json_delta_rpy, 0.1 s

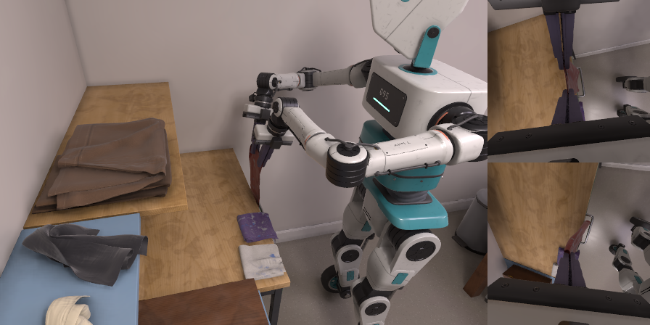R 492 -174 960, 18 39 -90, -96 -14 -25, 3. L 480 -95 958, 19 -29 -94, -98 -14 -15, 3. Base. Camera 656 825 1575, -10 -83 -55, -99 10 3

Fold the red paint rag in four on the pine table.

{"right": {"position": {"x": 8.8, "y": 1.5, "z": -1.0}}, "left": {"position": {"x": 8.3, "y": 1.3, "z": -1.1}, "rotation": {"roll": 0.1, "pitch": -0.2, "yaw": 0.1}}}
